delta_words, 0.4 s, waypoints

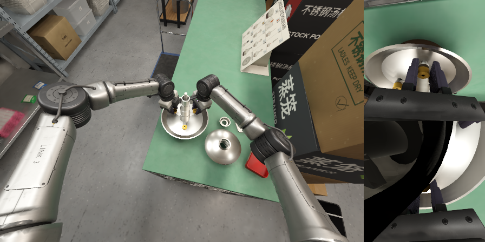R 81 624 367, -16 98 -10, -51 0 86, 23. L -50 624 369, 16 98 -9, 49 0 87, 24. Base. Camera 717, 0 90 43, 100 0 0

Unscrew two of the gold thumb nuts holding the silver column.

R left 8 away 7 ccw 47 close 23 L near 11 ccw 47 close 24 B500500500
